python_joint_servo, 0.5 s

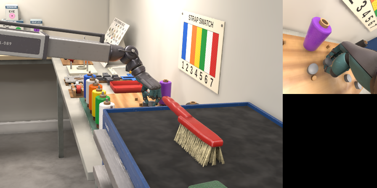R joints -10 81 239 -32 -59 61, 845 65 39, 0 0 -100, 77 -64 0, 21, tips 16 28 121, 24 65 123, 5 63 122, -8 30 74, -17 31 65. Torso joints 607. Base. Camera 332 -1589 589, 26 92 -28, 96 -26 4
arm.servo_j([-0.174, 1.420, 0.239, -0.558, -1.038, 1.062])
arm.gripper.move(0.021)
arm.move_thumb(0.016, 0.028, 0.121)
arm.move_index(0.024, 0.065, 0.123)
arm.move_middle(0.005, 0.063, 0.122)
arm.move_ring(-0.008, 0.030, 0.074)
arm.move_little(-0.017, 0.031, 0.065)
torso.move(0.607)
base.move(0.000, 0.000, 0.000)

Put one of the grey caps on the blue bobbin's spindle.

arm.servo_j([-0.250, 1.498, 0.174, -0.579, -1.173, 1.131])
arm.gripper.move(0.006)
arm.move_thumb(0.017, 0.046, 0.115)
arm.move_index(0.022, 0.055, 0.120)
arm.move_middle(0.005, 0.054, 0.119)
arm.move_ring(-0.008, 0.028, 0.067)
arm.move_little(-0.016, 0.030, 0.059)
